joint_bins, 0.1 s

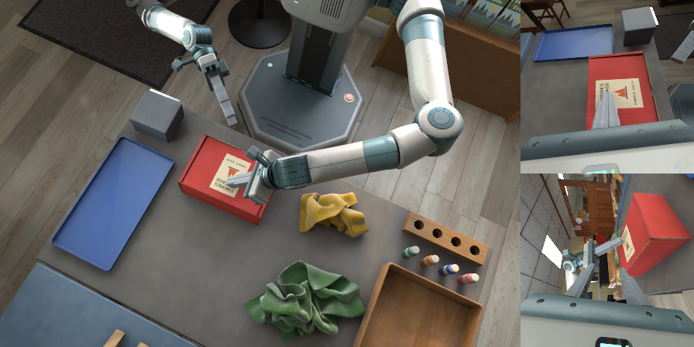R joints 32 48 -40 139 30 -38 -50, 564 -75 173, 67 74 -12, -18 1 -98, 60. L joints 96 27 -99 82 -64 53 -38, 713 1 110, 8 -58 -81, -99 -11 -2, 0. Torso joints 560. Base. Camera 1059 190 1224, -34 -11 -93, -42 91 5

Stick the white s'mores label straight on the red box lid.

128 128 128 128 128 128 128 120 128 128 128 128 128 128 128 0 128 128 128 128
